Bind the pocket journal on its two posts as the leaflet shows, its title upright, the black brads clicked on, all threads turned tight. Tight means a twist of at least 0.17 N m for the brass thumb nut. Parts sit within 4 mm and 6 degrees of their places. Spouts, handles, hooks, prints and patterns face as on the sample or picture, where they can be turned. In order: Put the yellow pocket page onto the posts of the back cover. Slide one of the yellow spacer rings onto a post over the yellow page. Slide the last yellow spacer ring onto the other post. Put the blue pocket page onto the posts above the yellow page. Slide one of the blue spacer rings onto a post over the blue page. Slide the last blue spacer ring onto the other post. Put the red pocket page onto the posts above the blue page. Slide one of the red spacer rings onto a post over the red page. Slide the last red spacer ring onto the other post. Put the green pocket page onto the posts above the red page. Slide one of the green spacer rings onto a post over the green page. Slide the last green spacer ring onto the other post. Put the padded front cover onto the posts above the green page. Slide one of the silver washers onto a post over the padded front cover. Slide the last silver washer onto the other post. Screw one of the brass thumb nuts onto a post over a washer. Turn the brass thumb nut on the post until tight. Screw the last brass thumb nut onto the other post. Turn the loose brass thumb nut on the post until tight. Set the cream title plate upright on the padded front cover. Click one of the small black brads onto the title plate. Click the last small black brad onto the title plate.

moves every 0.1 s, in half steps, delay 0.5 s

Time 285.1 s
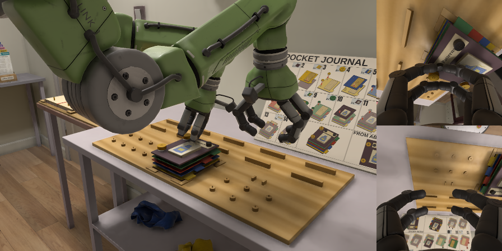C519 R544559397512598516421499561046t519469630i518531630m482531631r482470631e480521339 L502578446470595509470500404008t518513632i518489631m482494629r482506629e449498419

L497502499
hold
hold
Lt500493496i500511494m500507496r500493496
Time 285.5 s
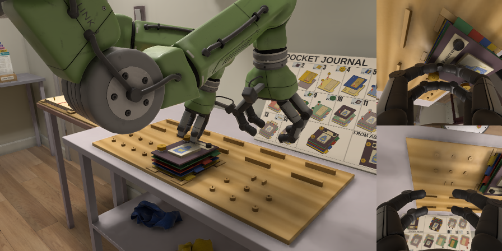C519 R544559397512598516421499561046t519469630i518531630m482531631r482470631e480521339 L502580446470595509470500404008t518513632i518489632m482494629r482506629e449498419

L497500499t500499500i500501500m500501500r500499500
Lt500501500i500499500m500499500r500501500
L496498500t500502500i500498500m500498500r500502500
L486490508t500503500i500497500m500498500r500502500
L475480518t500503500i500497500m500497500r500503500
L457472534t500507499i500492499m500490500r500510500
L440470548t500511500i500488499m500485501r500516501
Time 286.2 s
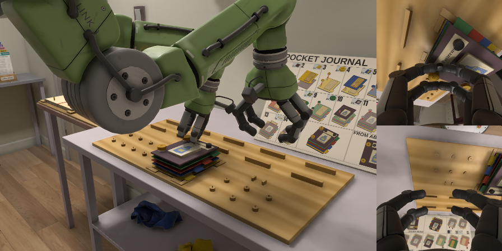C519 R544559397512598516421499561046t519469630i518531630m482531631r482470631e480521340 L502579446470595509470500404009t518513632i518489632m482494629r482506629e449498419

L426470560t500514499i500485499m500481501r500519501
L417468569t500509499m500486501r500514501
L413468574t500504499
Re501498502 L412470572e450508504
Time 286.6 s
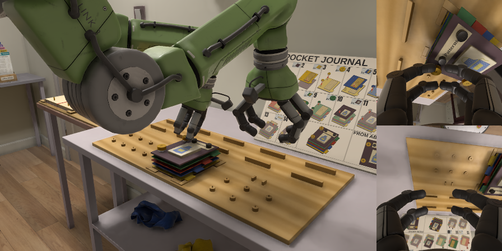C519 R544559397512598516421499561046t519469630i518531630m482531631r482470631e480521339 L499577448470595509470500405015t518517632i518486632m482490629r482509629e447498419

L412472572
L412472572
L413474574
L414474573
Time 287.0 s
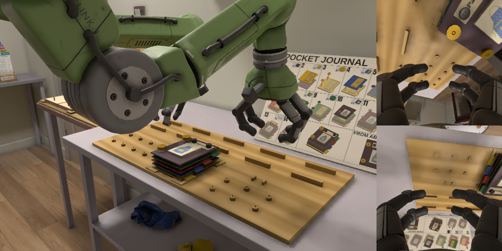C519 R544559397512598516421499561046t519469630i518531630m482531631r482470631e480521339 L483570462471595509470500404044t518531631i518471631m482472630r482528630e435498421

L420476566
L431480557
L447484544
L463488529
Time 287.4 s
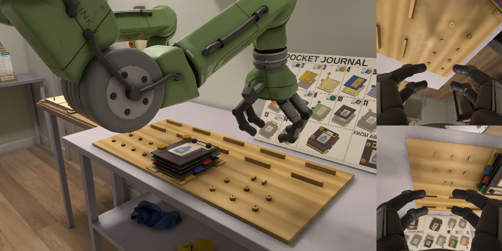C519 R544559397512598516421499561046t519469630i518531630m482531631r482470631e480520339 L464564477471595509470500404045t518531631i518469631m482470630r482530630e425499422

L482494512
L495498503
hold
hold
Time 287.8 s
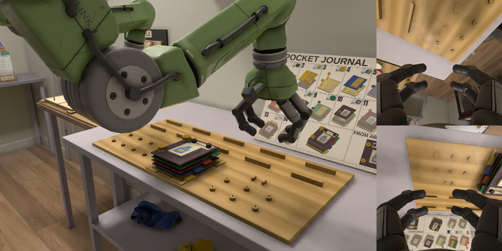C519 R544559397512598516421499561046t519469630i518531630m482531631r482470631e480520339 L449560491471595509471500404045t518531631i518469631m482470630r482530630e421499424

hold
hold
hold
L501498497
hold
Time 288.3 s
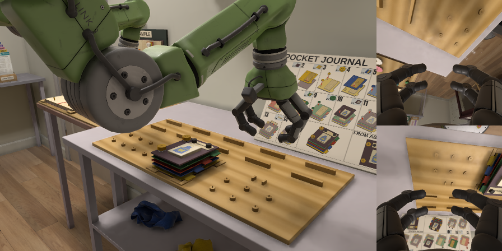C519 R544559397512598516421500561046t519469630i518531630m482531631r482470631e480520339 L445559494470595509470500404045t518531631i518469631m482470630r482530630e420499425

hold
hold
hold
hold
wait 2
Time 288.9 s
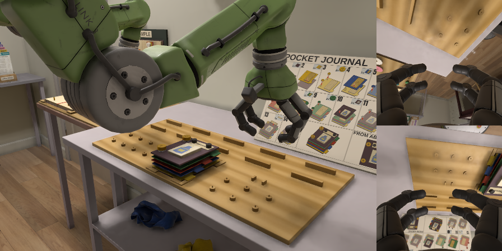C519 R544559397512598516421500561046t519469630i518531630m482531631r482470631e480520339 L445559494470595509470500404045t518531631i518469631m482470630r482530630e420499425

hold
hold
hold
hold
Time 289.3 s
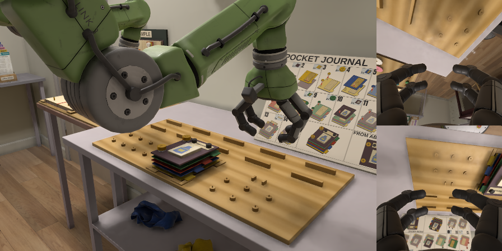C519 R544559397512598516421500561046t519469630i518531630m482531631r482470631e480520339 L446559494470595509470500404045t518531631i518469631m482470630r482530630e420499425

hold
hold
hold
hold
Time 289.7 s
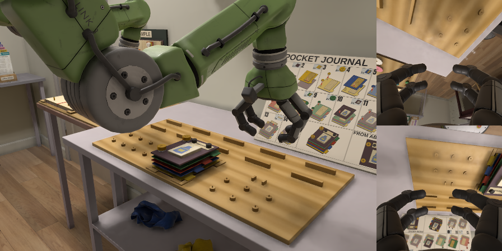C519 R544559397512598516421500561046t519469630i518531630m482531631r482470631e480520339 L446559494470595509470500404045t518531631i518469631m482470630r482530630e420499425

done
